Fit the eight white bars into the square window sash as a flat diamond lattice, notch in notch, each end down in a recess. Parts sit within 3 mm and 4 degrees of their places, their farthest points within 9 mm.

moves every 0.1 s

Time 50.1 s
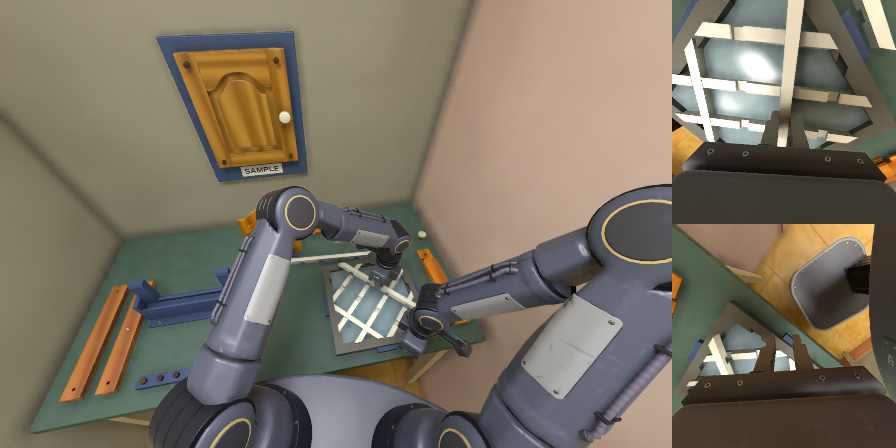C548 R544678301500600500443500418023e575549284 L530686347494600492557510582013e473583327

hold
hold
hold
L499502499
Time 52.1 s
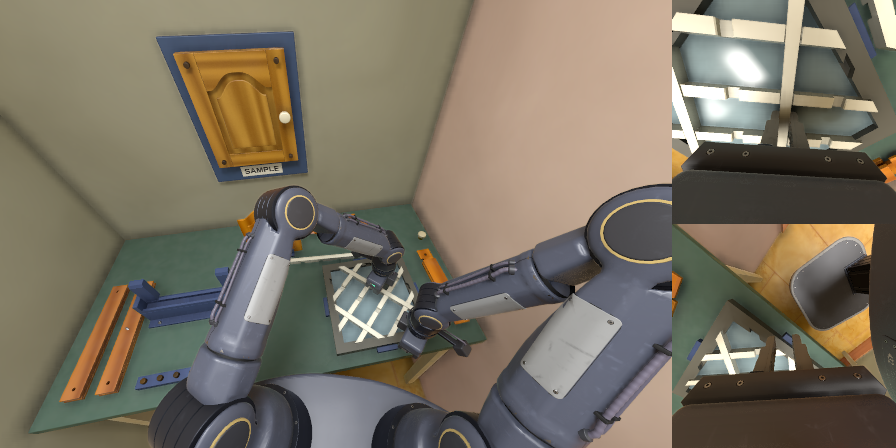C548 R543678301500600500443500418023e575549284 L530692347501600500557500582013e473583327

L499504498
hold
hold
L499502498
L499501499500500500510
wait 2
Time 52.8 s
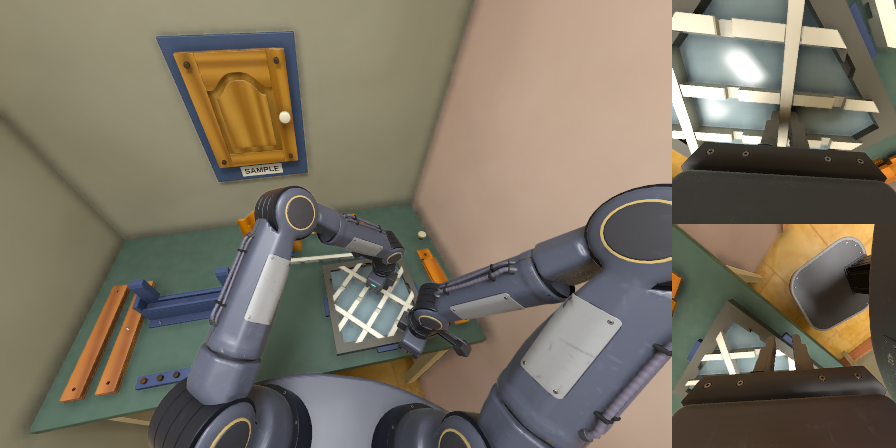C548 R543678301500600500443500418023e575549285 L530692347501600500557500582013e473583328

hold
hold
L500499499
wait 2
L499491499
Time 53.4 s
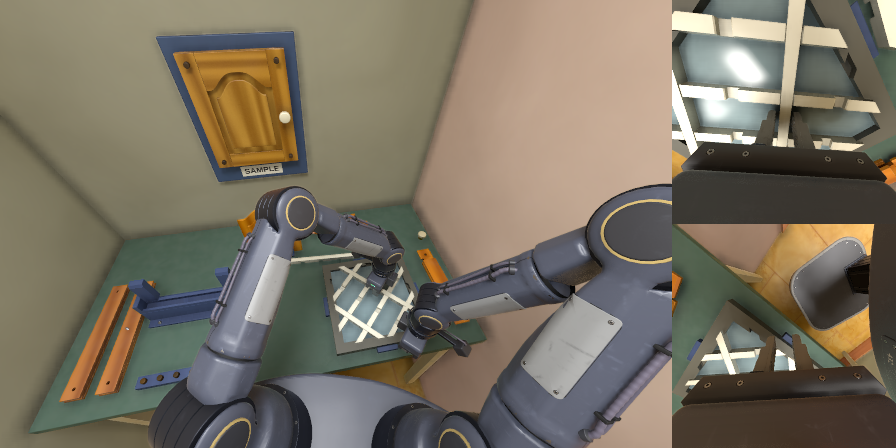C548 R543678301500600500443500418023e575549284 L530693347501600500557500582023e473583328

L498483500
L491474501500498500500
R499500500 L481472503500497500500
R497500507500499499500 L467478506500494500500
